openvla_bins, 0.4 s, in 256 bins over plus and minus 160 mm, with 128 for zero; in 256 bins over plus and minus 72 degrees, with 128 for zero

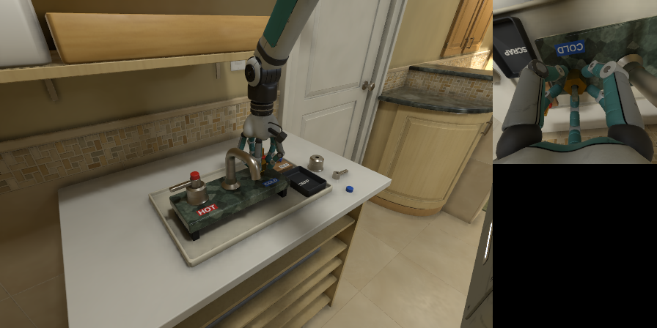R 40 -6 712, 0 86 50, -88 -23 40, 46, tips 0 -31 147, 30 -9 147, 18 25 146, -19 25 147, -30 -10 147. Base. Camera 469, 0 -86 -51

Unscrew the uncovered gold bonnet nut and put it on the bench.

128 128 128 128 197 169 74 128 128 128 128 128 128 128 128 128 128 128 128 128 128 128 128 128 128
